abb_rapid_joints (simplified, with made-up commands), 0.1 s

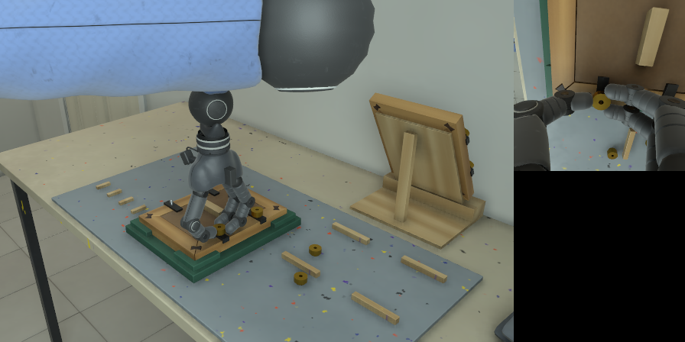R joints 93 45 -107 114 -75 -4 155, 675 -241 61, 0 0 -100, 100 5 0, 13, tips 0 -19 158, 15 16 159, -15 17 160. Torso joints 716. Base. Camera 154 -921 614, 61 66 -44, 73 -68 -1
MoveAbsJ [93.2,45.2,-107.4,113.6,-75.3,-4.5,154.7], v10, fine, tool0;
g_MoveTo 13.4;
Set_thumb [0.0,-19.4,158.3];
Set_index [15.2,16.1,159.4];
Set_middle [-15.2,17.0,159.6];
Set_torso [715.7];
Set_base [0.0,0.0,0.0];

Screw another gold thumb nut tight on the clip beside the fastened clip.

MoveAbsJ [93.2,45.2,-107.4,113.5,-75.3,-4.4,154.6], v10, fine, tool0;
g_MoveTo 0.3;
Set_thumb [0.0,-15.0,156.3];
Set_index [15.2,13.7,157.6];
Set_middle [-15.2,13.1,157.9];
